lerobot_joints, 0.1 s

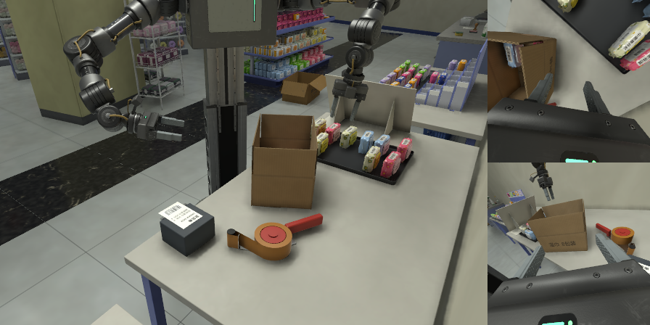R joints 42 57 -64 80 -32 50 36, 524 -283 1047, 18 96 -21, 98 -18 0, 99. L joints 97 41 -120 99 -58 6 -60, 519 298 1036, -1 -14 -99, 45 88 -13, 60. Torso joints 912. Base. Camera 1537 -341 1494, -84 23 -49, 26 97 0
{"right_j1.pos": 42.1, "right_j2.pos": 57.1, "right_j3.pos": -63.7, "right_j4.pos": 79.8, "right_j5.pos": -32.2, "right_j6.pos": 50.0, "right_j7.pos": 35.6, "right_grip.pos": 90, "left_j1.pos": 97.0, "left_j2.pos": 41.5, "left_j3.pos": -119.7, "left_j4.pos": 98.9, "left_j5.pos": -58.0, "left_j6.pos": 6.5, "left_j7.pos": -60.2, "left_grip.pos": 54, "t1.pos": 911.7, "forward.pos": 0.0, "left.pos": 0.0, "turn_left.pos": 0.0}

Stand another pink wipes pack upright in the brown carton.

{"right_j1.pos": 42.1, "right_j2.pos": 57.0, "right_j3.pos": -63.8, "right_j4.pos": 79.6, "right_j5.pos": -32.2, "right_j6.pos": 50.2, "right_j7.pos": 35.4, "right_grip.pos": 90, "left_j1.pos": 96.6, "left_j2.pos": 48.4, "left_j3.pos": -123.2, "left_j4.pos": 95.0, "left_j5.pos": -52.5, "left_j6.pos": 5.9, "left_j7.pos": -77.6, "left_grip.pos": 54, "t1.pos": 912.2, "forward.pos": -0.1, "left.pos": 0.0, "turn_left.pos": 0.0}
